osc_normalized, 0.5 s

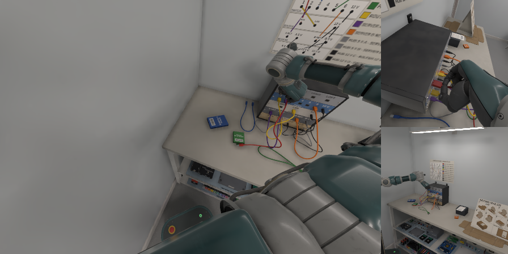R 387 -608 214, 28 -29 -91, -75 -66 -2, 0, tips 18 40 106, 19 51 108, 6 45 63, -10 43 56, -22 42 50. Base. Camera 111 -25 633, 54 -22 -81, -37 -93 0

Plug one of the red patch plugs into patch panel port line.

[-0.035, 0.025, -0.011, 0.004, -0.001, 0.124, 1.00, -0.007, -0.040, 0.043, -0.013, 0.047, 0.047, 0.000, 0.000, 0.013, -0.006, -0.008, 0.013, 0.000, 0.000, 0.000, 0.003, -0.004, 0.002]
